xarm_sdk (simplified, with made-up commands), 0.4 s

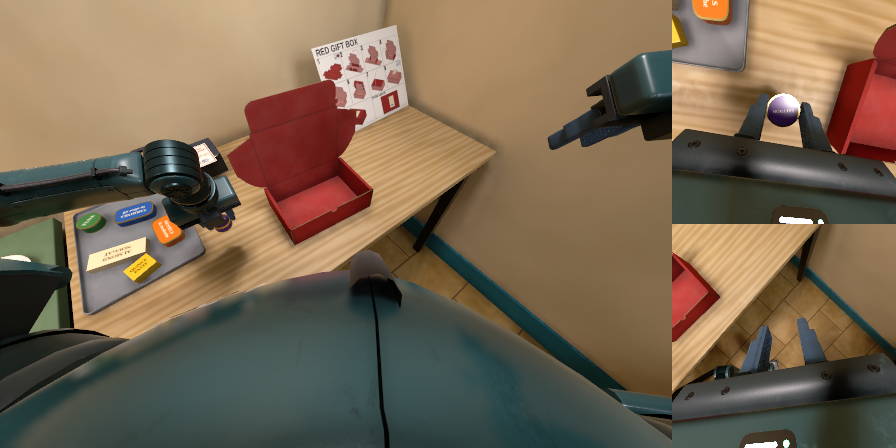R 420 -290 348, 48 0 -88, 15 -98 8, 33. L 365 302 133, 26 22 -94, 65 -76 0, 38. Base. Head 7 55. Camera 101 9 533, 58 7 -81, 12 -99 0
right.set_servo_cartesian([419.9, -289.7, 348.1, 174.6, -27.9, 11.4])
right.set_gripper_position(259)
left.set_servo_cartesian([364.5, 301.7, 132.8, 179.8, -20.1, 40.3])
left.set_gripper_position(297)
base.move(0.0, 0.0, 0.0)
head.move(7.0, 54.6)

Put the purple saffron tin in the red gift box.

right.set_servo_cartesian([420.1, -289.7, 348.0, 174.5, -27.9, 11.3])
left.set_servo_cartesian([382.3, 288.8, 131.8, 179.8, -20.1, 40.3])
left.set_gripper_position(235)
base.move(0.2, -0.4, 0.0)
